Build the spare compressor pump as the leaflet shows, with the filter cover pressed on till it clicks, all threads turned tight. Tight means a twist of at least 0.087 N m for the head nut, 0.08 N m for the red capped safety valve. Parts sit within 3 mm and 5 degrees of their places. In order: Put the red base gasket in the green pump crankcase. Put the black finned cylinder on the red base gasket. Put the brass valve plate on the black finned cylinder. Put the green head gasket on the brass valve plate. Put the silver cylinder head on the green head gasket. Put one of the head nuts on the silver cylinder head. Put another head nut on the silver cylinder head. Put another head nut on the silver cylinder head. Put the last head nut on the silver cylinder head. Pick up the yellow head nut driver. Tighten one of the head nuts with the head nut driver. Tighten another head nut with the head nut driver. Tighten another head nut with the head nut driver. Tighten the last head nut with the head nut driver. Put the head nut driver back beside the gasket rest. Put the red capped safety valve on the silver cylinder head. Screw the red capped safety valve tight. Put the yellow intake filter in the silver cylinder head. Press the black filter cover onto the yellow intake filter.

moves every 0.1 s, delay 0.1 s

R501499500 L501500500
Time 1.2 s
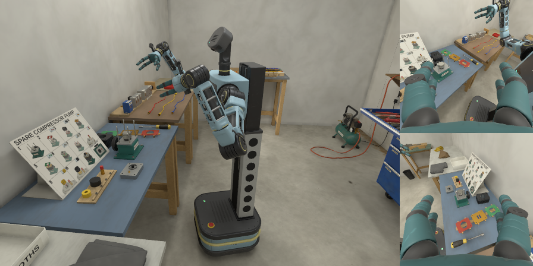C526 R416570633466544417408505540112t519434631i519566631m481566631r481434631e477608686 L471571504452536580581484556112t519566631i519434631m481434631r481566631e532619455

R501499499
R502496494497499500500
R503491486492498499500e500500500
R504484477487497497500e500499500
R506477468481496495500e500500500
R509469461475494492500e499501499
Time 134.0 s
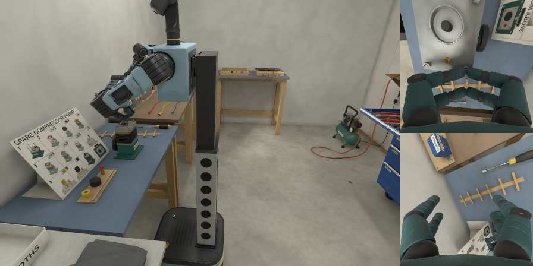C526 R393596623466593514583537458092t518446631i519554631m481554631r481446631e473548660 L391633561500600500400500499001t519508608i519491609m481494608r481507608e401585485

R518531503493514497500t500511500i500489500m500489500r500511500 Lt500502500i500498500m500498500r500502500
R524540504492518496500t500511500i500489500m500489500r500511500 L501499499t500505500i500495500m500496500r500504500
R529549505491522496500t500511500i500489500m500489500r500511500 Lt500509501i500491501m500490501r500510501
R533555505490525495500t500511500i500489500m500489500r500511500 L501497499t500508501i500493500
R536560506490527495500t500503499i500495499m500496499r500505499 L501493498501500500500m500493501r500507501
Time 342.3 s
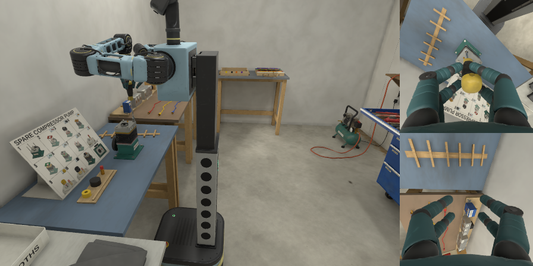C526 R392595624465593514406466492046t518469631i519531631m481531631r481469631e474547660 L406582555501600499554499416010t519513629i519486629m481486629r481517630e390541482

L502497498i500494501m500495501r500501500
Lt499505501r500499500
Lm500497500
Li500498500r500498499
Lt499497500i500506500m500505500r500493499
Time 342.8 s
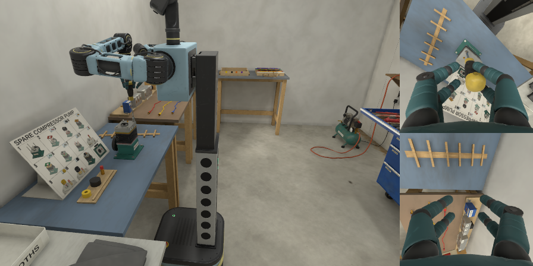C526 R392595624465593514406466492046t518469631i519531631m481531631r481469631e474547660 L406582555500600500554500416022t519518630i519480630m481481631r481523631e390541481

Lt499492498i500513497m500513497r500486496
Lt499488496i500520493m500520493r500478492
Lt499488495i500521491m500520491r500477490
Lt499492497m500515493r500481492
Li500513494
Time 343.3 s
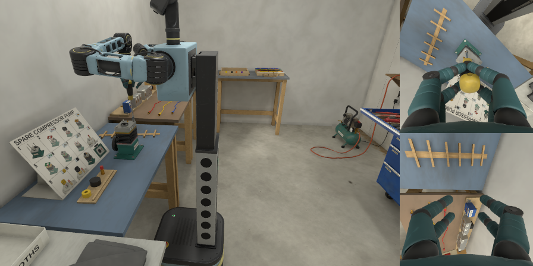C526 R392595624465593514406466492046t518469631i519531631m481531631r481469631e474547660 L406581555500600500554500416000t519508627i519494627m481492628r481514629e390541481

Lt499493497m500514493r500482492
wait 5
Lt499495498i500511495m500511495r500484493
L501499499t499503501i500501500m500501500r500494498
Lt499512503i500488503m500488503r500506501
Lt499515503i500483503m500484503r500510502
Lt499516503i500481504m500483503r500511502
Lt499512502i500489502m500490502r500507501
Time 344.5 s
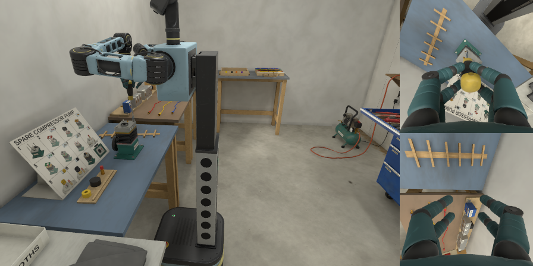C526 R392595624465593514406466492046t518469631i519531631m481531631r481469631e474547660 L406581555500600500554499416013t520516630i519486629m481485630r481519631e390541482

Lt498508501i500496500m500497500r500504500
Lt498506501r500501500
L501501498i500501500r500498500
L501503498t499496499i500507498m500507498r500491497
L501505498t500489497i500516496m500516496r500481495
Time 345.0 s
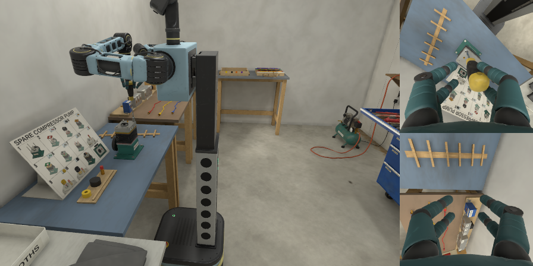C526 R392595624465593514406466492046t518469631i519531631m481531631r481469631e474547660 L406581555500600500554500416033t519526631i519476631m481477631r481528632e390541481

L502508498t500484495i500523492m500523492r500474491
L502509498t499490497i500515495m500514495r500481494
L502508498t499498501i500505499m500504499r500491498
L501505498t499505503i500497501m500495502r500499501
L501501498t499507503i500495502m500493503r500502502
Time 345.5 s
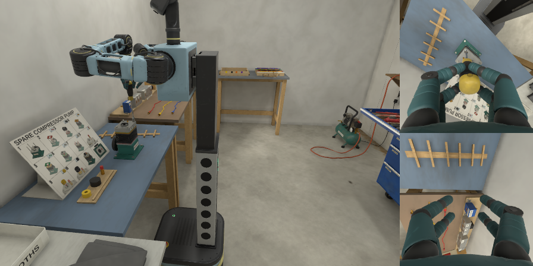C526 R392595623465593514406466492046t518469631i519531631m481531631r481469631e474547660 L407583555500600500554500416004t519511627i519491627m481493626r481513628e390542481

L500498498t499508503i500494502m500492503r500504502
L500495498t499503502i500499501m500498502r500501501
L501495498t499506502i500495502m500494502r500503501
Lt499506501i500495501m500494501r500503500
Li500494501
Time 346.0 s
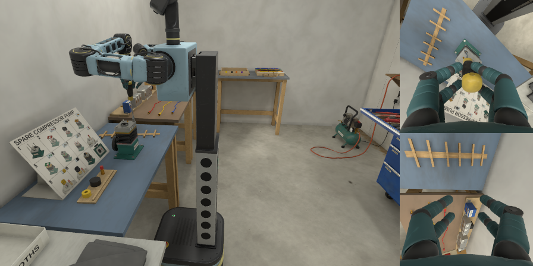C526 R392595624465593514406466492046t518469631i519531631m481531631r481469631e474548660 L406582554501600500554499416013t519515630i519486629m481487629r481517630e390541481

Lr500501500
Lm500498500
L501498499m500498500
Lt499494499i500510498m500510498r500490498
Lt499489497i500518495m500518495r500482495
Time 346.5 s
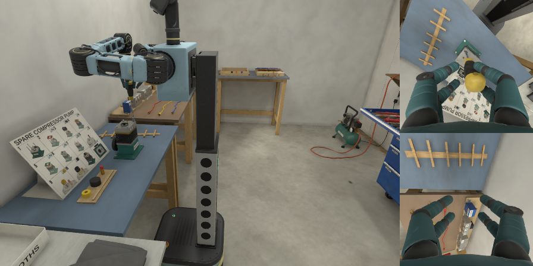C526 R392595624465593514406466492046t518469631i519531631m481531631r481469631e474547660 L406581554500600500554500416023t519520630i519480630m481480630r481522631e390541481

Lt499485495i500523491m500524491r500476491
Li500518492m500518492r500480491
Lt499491497i500516493m500513494r500482492
Lt499491497i500516493
hold
Lt499491496i500517492m500512494r500482492
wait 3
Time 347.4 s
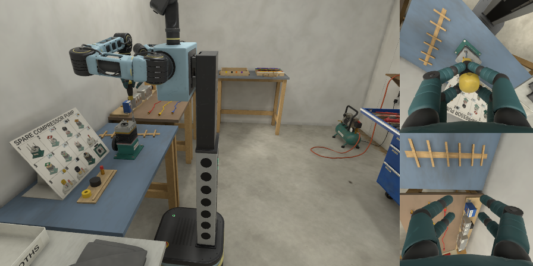C526 R392595624465593514406466492046t518469631i519531631m481531631r481469631e474547660 L406581554501600500554499416002t520510629i519492629m481496627r481511629e390541481

L501499499
hold
L500499500
hold
L500499500
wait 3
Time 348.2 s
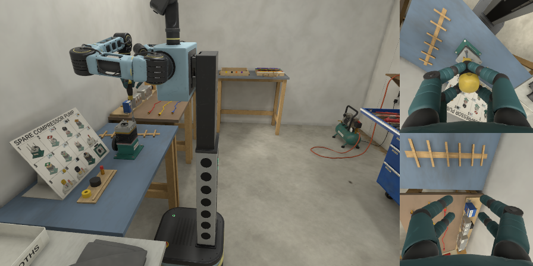C526 R392595624465593514406466492046t518469631i519531631m481531631r481469631e474547660 L406581555500600500554499416001t520509629i519492629m481496627r481511629e390541482

R500499497496500498500t500498500i500502500m500502500r500498500 L501499499501493500500
R499498494490499496500 L501499499501487500500
R496496490484498494500m500502500r500498500 L501500499500488500500
R494495485480497493500 L501499499
R491494477477496492500 L501495499
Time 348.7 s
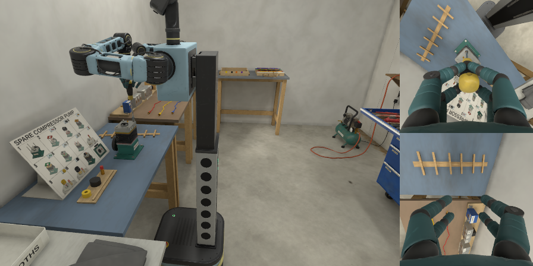C526 R392595622469595504405469494049t518467631i519533631m481532631r481468631e474547660 L406581555501600500563500422001t520509629i519492629m481496627r481511629e390541481

R487492468475496491500 L500490499501499500500
R482489455474496491500 L496486498503496500500
R478486445474496492500 L491486497506491500500
R476485437475496492500e453502492 L482491497510484499500
R475484435476497492500e452502489 L474497497514477498500
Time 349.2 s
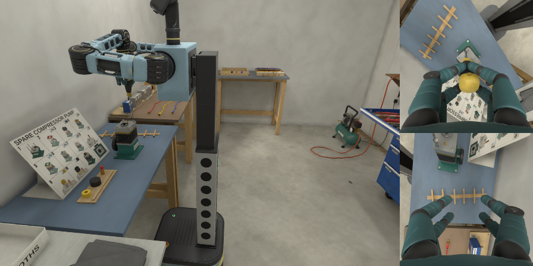C526 R384590603485591462402483498049t518467631i519533631m481533631r481467631e462548659 L404577555500600504569503428001t520509629i519492629m481496627r481511629e390539480

R477486439476497492500e457504487 L467502497518471496500e499511464
R480488447474497492500 L463504497520468495500e501515461
R485491459474497493500 L461504497521467492500e502521463
R489494470475497493500 L461505497521468491500e503523464
R493496481480497495500 L463504498519471490500e505522471
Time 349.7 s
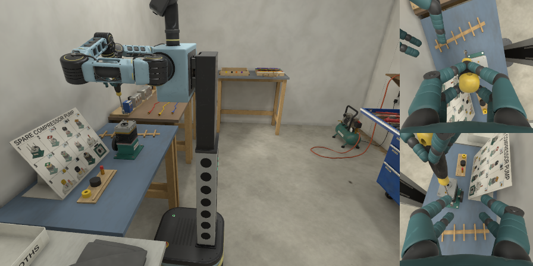C526 R375584578499572430400495497050t518467631i519533631m481533631r481467631e444551653 L388578555501595532594510469001t520509629i519492629m481496627r481511629e390545465

R497498488484498496500 L467505497517475490500
R499498494490499498500 L473503498514480491500
L481503498510486493500
L490503499506492496500
R501500499500500500500 L497504499
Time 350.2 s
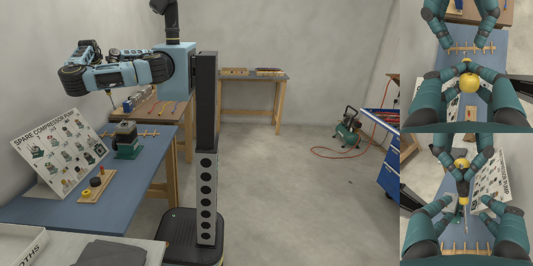C526 R373584574504557418400500495050t518467631i519533631m481533631r481467631e441554652 L374580555499585552600499503001t520509629i519492629m481496627r481511629e392553455

L500504499
L501503499
L501502499
hold
R502499499 L502501499
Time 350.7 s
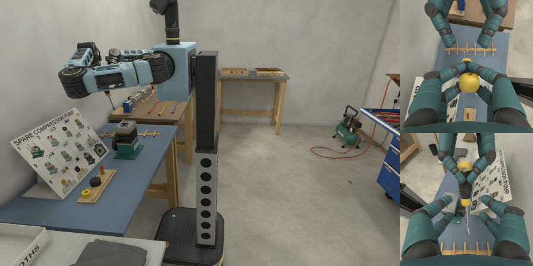C526 R373584574504557418400500495050t518467631i519533631m481533631r481467631e440554651 L374582555499585553600499504001t520509629i519492629m481496627r481511629e393555454

hold
hold
hold
R502505491
R502511482499499501500
R503515475
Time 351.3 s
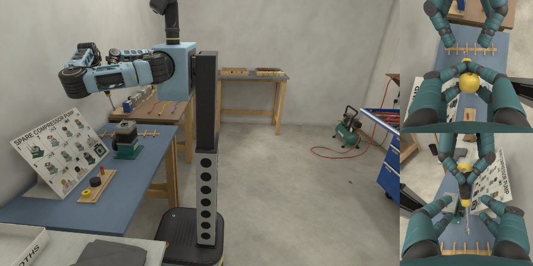C526 R373584574504557418400500495050t518467631i519533631m481533631r481467631e440554651 L374582555499585553600499504001t520509629i519492629m481496627r481511629e393555454

R503516474498499502500 L501499498
R503514477
R503511482499499501500
R503506489
R502503495
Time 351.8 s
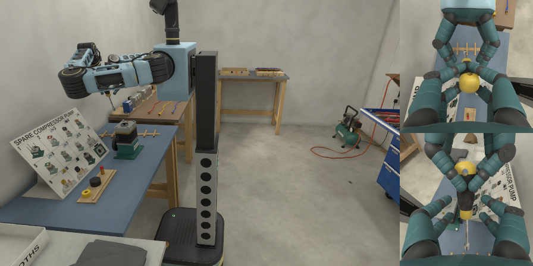C526 R374591564504556417400498493050t518467631i519533631m481533631r481467631e437558649 L374582555499585553600499504001t520509629i519492629m481496627r481511629e393555454

hold
hold
hold
Rt500506500i500494500m500494500r500506500
R501499499t500512500i500488500m500488500r500512500
Rt500512500i500488500m500488500r500512500
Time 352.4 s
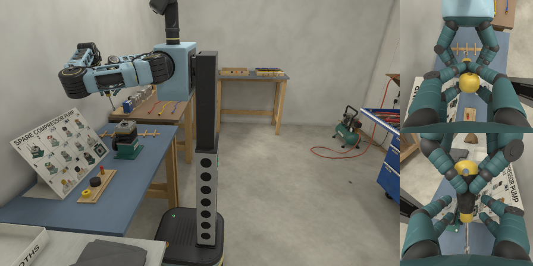C526 R374592562505556417400498493047t518469631i519532631m481532631r481468631e437558649 L374582555499585553600499504001t520509629i519492629m481496627r481511629e393555454

Rt500512500i500488500m500488500r500512500
Rt500507500i500488500m500488500r500512500
Rt500504498i500493498m500495498r500505498
Rt500512495i500481492m500484493r500515493
Rt500520491i500471485m500473486r500527486
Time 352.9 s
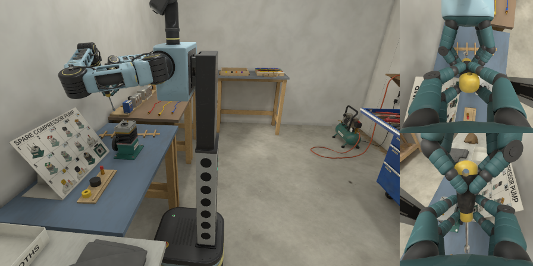C526 R374591563505556417400498493027t518479632i519522632m481520632r481481632e437558649 L374582555499585553600499504001t520509628i519492629m481496627r481511629e393555454

Rt500522490i500469484m500472485r500529485
Rr500528486
Rt500520491m500473486
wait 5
Lt499493497i500514493m500510495r500484492
Lt499502500i500501498m500498500r500496497
Lt499513502i500487502m500484503r500510501
Lt499516503i500483503m500479504r500514502
Lt499517503i500482503m500477504r500515502
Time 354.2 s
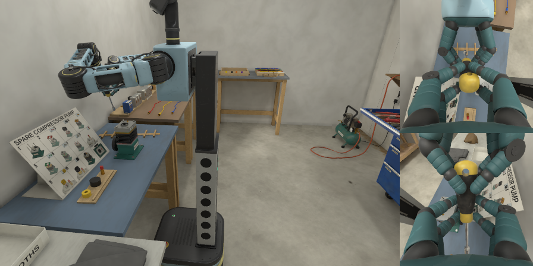C526 R374592562505556417400498493024t518480630i519520631m481518630r481482630e437558649 L374582555499585553600499504006t520512629i519489629m481493627r481513629e393555454

Lt499513501i500490501m500487502r500514501
Lt499505500i500496500m500496500r500507500
Lt500499500r500501500
Lt500497500m500501500r500498500
hold
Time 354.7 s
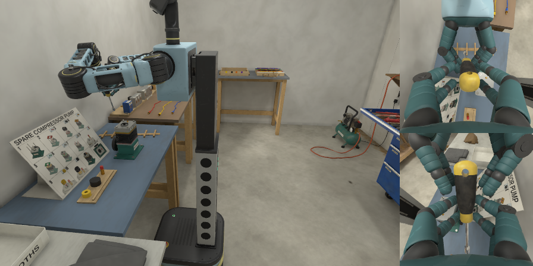C526 R374592562505556417400498493024t518480630i519520631m481518630r481482630e437558649 L374582555499585553600499504039t518529631i519474631m481473631r481528631e393555454

hold
L501498499r500499500
L501496497
L501492494
L502487491
L502482488
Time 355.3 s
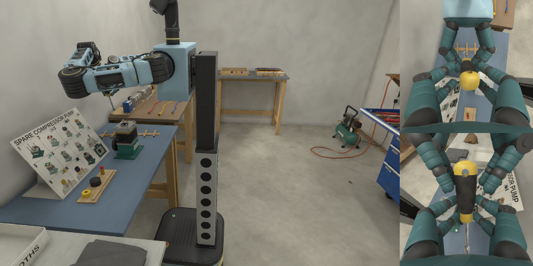C526 R374592562505555417400498493024t518480630i519520631m481518630r481482630e437558649 L374581554499585553600499504037t518526631i519474631m481474631r481526631e393554453

R503501501502498503500 L502478485
R505504504505495507500 L501475483
R508508508510491512500 L501479485498499502500
R512512512513488516500 L502488489494498505500
R517518517516484519500 L503501485490498508500
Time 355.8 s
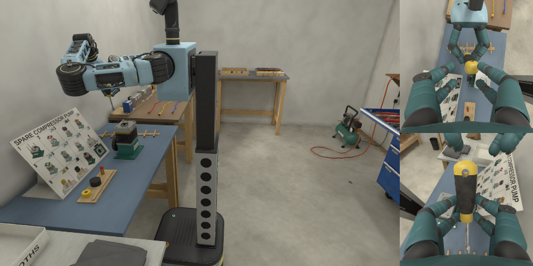C526 R375593564505560420401491487024t518480630i519520631m481518630r481482630e437558649 L374572548498585553600499505037t518526631i519474631m481474631r481526631e394551449

R521524523519480521500 L505513475487497509500
R526530529520478521500 L506521464487497509500
R530536533521477519500 L506526455489498508500
R533540537519478516500 L506528450491498506500
R535542540517480513500 L506529448493499505500
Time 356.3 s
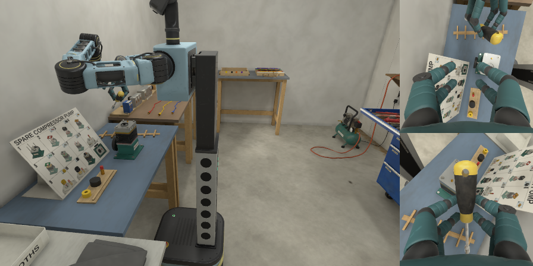C526 R384606576503581441417470454024t518480630i519520631m481518630r481482631e445556653 L375577536485591538599513508037t518526631i519474631m481474631r481526631e397548443

R536544541515482510500 L506530449493499505500
R536544542514483509500 L506530450492498505500
R536545542514483508500 L506527455491498506500
R536545542514482507500 L505522462490497508500
R536545542514482506500 L505516473489498508500
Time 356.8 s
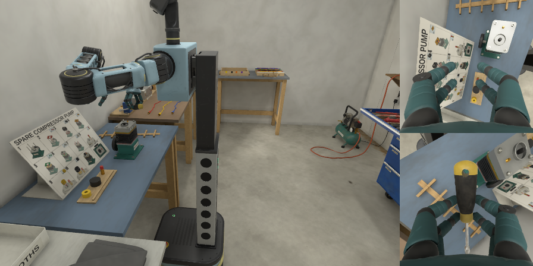C526 R400626595501593462440471426024t518480630i519520631m481518630r481482630e460556658 L377591513476593527597523508037t518526631i519474631m481474631r481526631e409552425

R535544542514482505500 L503509485490498507500
R535544542514482505500 L502504494493498505500
R535544542514482504500 L501500499496499503500
R535543540513482503500
R533540537513483503500
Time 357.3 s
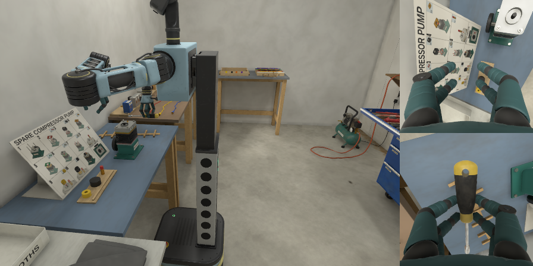C526 R415647615501598483466484407024t518480630i519520631m481518630r481482630e471554659 L378595506466593514594533507037t518526631i519474631m481474631r481526631e411552423

R529536532511485502500
R524531527510488501500
R517526519507491501500
R509521511
R504514504502498500500
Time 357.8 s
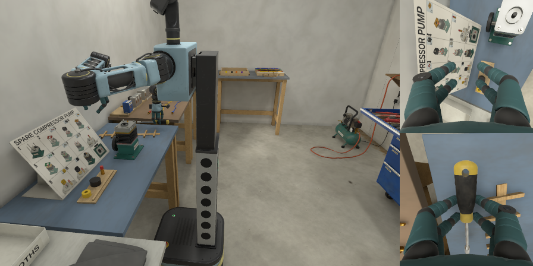C526 R427663629500600498488498401024t518480630i519520631m481518630r481482630e474555659 L378595506466593514594534507037t518526631i519474631m481474631r481526631e411552424

R502507500
hold
hold
hold
L501500499
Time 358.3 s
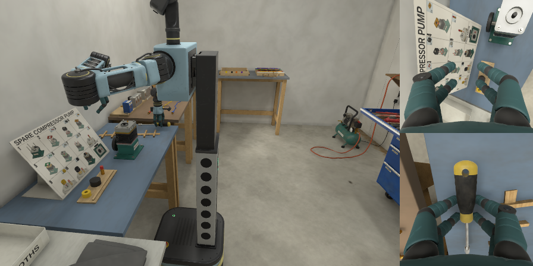C526 R428667630500600500490500401024t518480630i519520631m481518630r481482630e472557659 L378595506466593514594534507037t518526631i519474631m481474631r481526631e411552424

hold
R500498500
R499498500 L501500499
Rt501520493i500469484
hold
L501500499
hold
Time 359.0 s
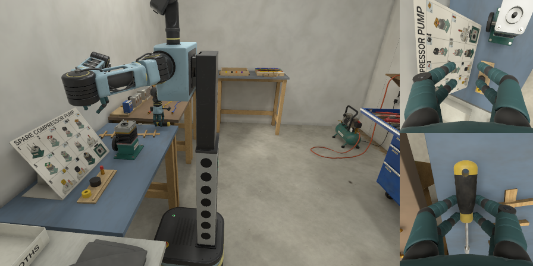C526 R428667631500600500489500401024t519480630i519520631m481518630r481482631e472557659 L378595506466593514594534507037t518526631i519474631m481474631r481526631e411552424

hold
R501505499
R502510498500501500500
R502511498
R501508499
R501504499
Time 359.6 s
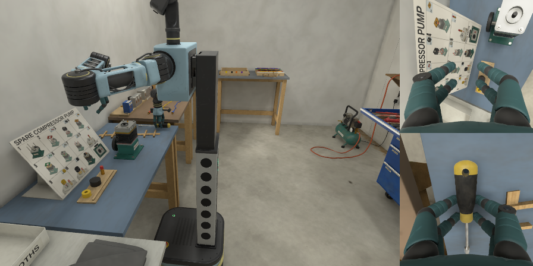C526 R428670630501600500489500401024t519480630i519520631m481518630r481482631e471559659 L378595506466593514594534507037t518526631i519474631m481474631r481526631e411553424

hold
hold
hold
Rt500510497i500483494m500485495r500515495 L502509496500499498500t500497499i500504499m500504499r500497499
Rt500499500i500499500m500499500r500499500 L502519492499498496500t500492498i500512497m500512497r500489497
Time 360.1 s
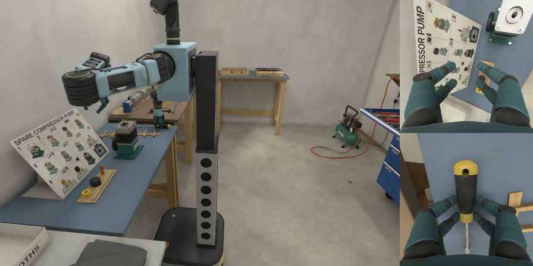C526 R428671630500600500489500401024t519480630i519520631m481518630r481482631e470559659 L378595506466593514594533507036t518526631i519474631m481474631r481526631e411552424

Rt500498500i500502500m500502500r500498500 L503530488499496494500t500497499i500505499m500504499r500496499
Rt500496500i500504500m500504500r500496500 L503537485499495493500t500492498i500512497m500512497r500488497
Rt500492500i500508500m500510500r500490500 L504545482499494492500t500502502i500496502m500496502r500503502e509509494
R501498499t500492500i500508500 L504550480498494491500t500503502i500495502m500495502
R501494499t500496500i500505500 L505553479498493490500t500504501
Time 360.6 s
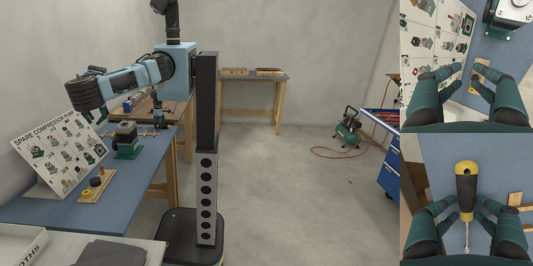C526 R428671630500600500489500401038t519472631i519527631m481525631r481474631e470559659 L379611500475596510596524513022t518520631i519482630m481482630r481518630e414556421

R500489500 L505554479497493490500
R499481501 L505554479497493490500
R497474502501500501500 L505554480497494491500
R492463504503500503500 L504553480497494491500
R488455506504500505500 L505551480497494492500
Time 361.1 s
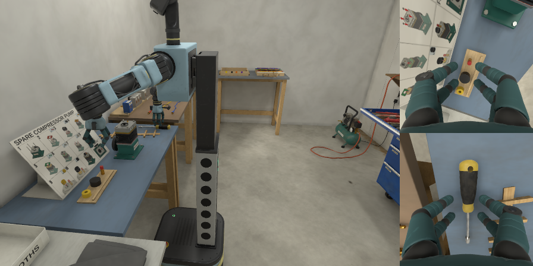C526 R427663631499600501489501401043t519470631i519530631m481530631r481470631e473556659 L381636491490599504597509522029t518523631i519477631m481477631r481522631e417563421

R484447508505500507500 L504546482498495493500
R482442510506500508500e527482497 L504539485498496495500e501508501
R480440510506500508500 L503530489499497496500
R480439510506500508500 L502523493499498498500
R480439510506500508500 L501515496499499499500
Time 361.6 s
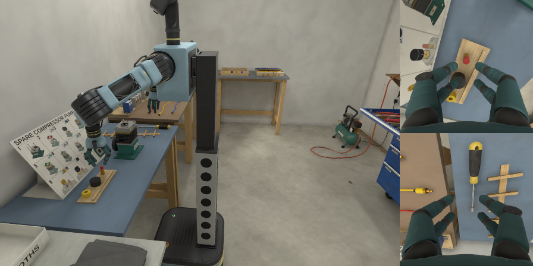C526 R419639635488599509488508401043t519470631i519530631m481530631r481470631e484547659 L382655484500600501596500529029t518523631i519477631m481477631r481522631e417568423

R480439511506500508500 L501509499
R480439511506500508500 L501505499
R480439510506500507500 L501503499
R481442510505500507500 L501502499
R482446509505500507500e501503500
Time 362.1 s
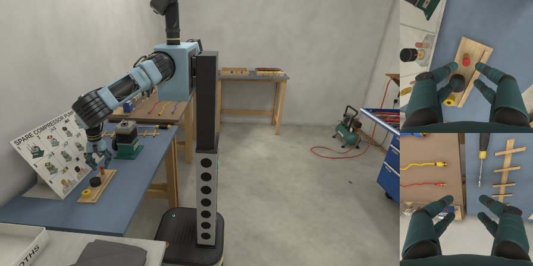C526 R409612640477596518487515402043t519470631i519530631m481530631r481470631e492543657 L383659483500600500596500529029t518523631i519477631m481477631r481522631e416570424

R485455508504500506500 L501501500
R489464506503500504500
R494478504502500502500
R497489501
R500497500501500501500
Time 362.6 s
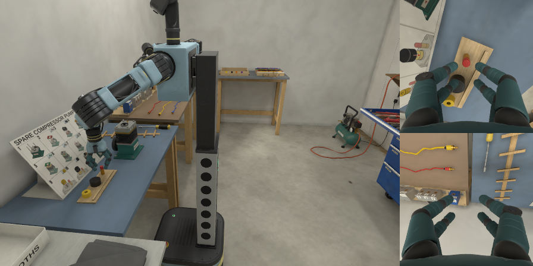C526 R404595643471593522486519403043t519470631i519530631m481530631r481470631e492544657 L383659484500600500596500529029t518523631i519477631m481477631r481522631e416570424

hold
hold
hold
hold
L500506499
L500513499
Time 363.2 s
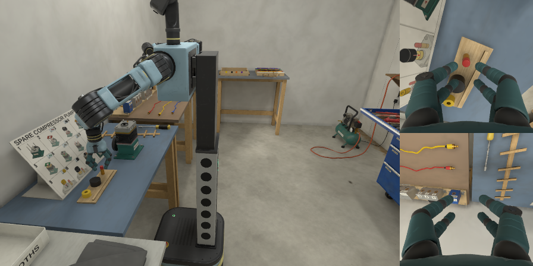C526 R403595643470593523486519403043t519470631i519530631m481530631r481470631e492544657 L383659484500600500596500529029t518523631i519477631m481477631r481522631e416570424

L501517499
L501517499
L501514499
L501510500
L501505500
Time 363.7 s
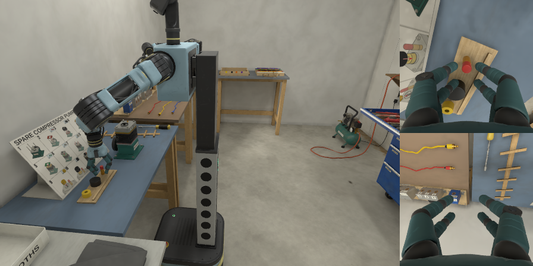C526 R403595643470593523486519403043t519470631i519530631m481530631r481470631e492544657 L382666483500600500596500529029t518523631i519477631m481477631r481522631e416573426

hold
hold
hold
Lt500489500i500510500m500510500r500495500
hold
Lt500495500i500506500m500506500r500495500
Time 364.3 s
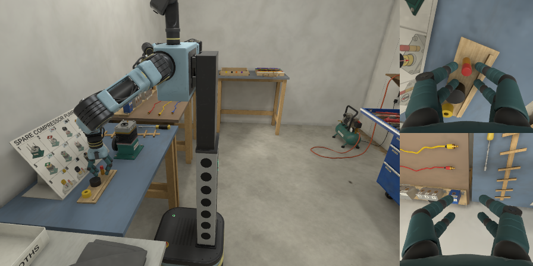C526 R403595643470593523486519403043t519470631i519530631m481530631r481470631e492544657 L382667483500600500596500529025t518520631i519479631m481479631r481522631e415573426

Lt500499500m500504500r500495500
Lr500495500
Lt500497499i500505498m500504499r500496499
Lt500491496i500515494m500512494r500489495
Lt500486494i500522490m500519490r500482491
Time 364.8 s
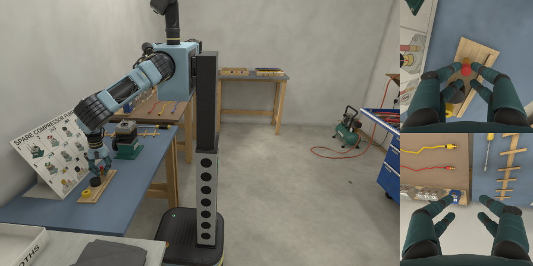C526 R403595643470593523486519403043t519470631i519530631m481530631r481470631e492544657 L382667483500600500596500529014t518515631i519484632m481488631r481514631e415573426

L501497500i500522490m500517491r500484492
L501493500t500486495i500522490m500512494
L501488499t500486494m500512494r500488494
L501482499i500523489
L501482500t500486494m500513494r500487494
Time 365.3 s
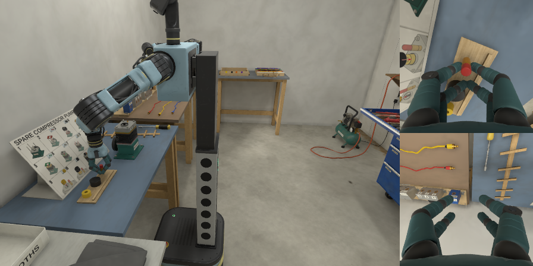C526 R403595643470593523486519403043t519470631i519530631m481530631r481470631e492544657 L383666484500600500596500529011t518513630i519486631m481496627r481507628e416573425

Lm500513493r500487493
Lt500485494i500524488r500486493
L500499499t500485493m500514492
hold
hold
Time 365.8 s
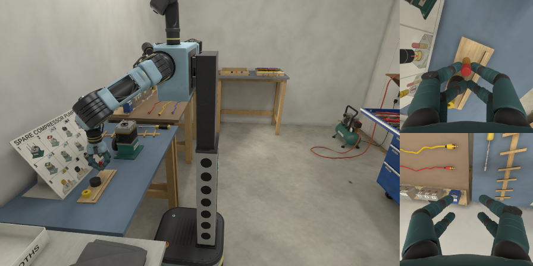C526 R403595643470593523486519403043t519470631i519530631m481530631r481470631e492544657 L383661483500600500596500529011t518513630i519486631m481496628r481507628e416571424

L502490506500491500500
L503480512500482500500
L504468521501471500500
R501499500 L504460526501464500500
L504452531500457500500
